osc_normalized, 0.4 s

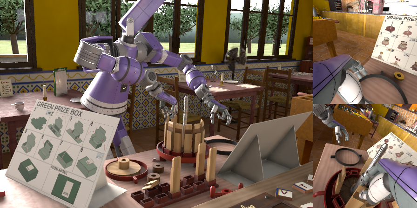R 399 -91 228, -10 14 -99, 77 63 1, 2, tips 15 39 124, 25 55 125, 5 56 125, -10 34 65. L 502 298 133, 29 -50 -82, -87 -50 0, 68, tips 15 -5 125, 24 -88 125, 6 -88 125, -10 -41 65. Base. Camera 1192 -1328 616, -56 80 -22, 82 58 3

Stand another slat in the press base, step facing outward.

[-0.001, 0.000, -0.146, 0.000, 0.000, 0.000, 1.00, 0.000, 0.000, 0.000, 0.000, 0.000, 0.000, 0.000, 0.000, 0.000, 0.000, 0.000, 0.000, 0.000, 0.000, 0.000, 0.000, 0.000, 0.000, -0.42, 0.000, 0.000, 0.000, 0.000, 0.000, 0.000, 0.000, 0.000, 0.000, 0.000, 0.000, 0.000, 0.000, 0.000, 0.000]
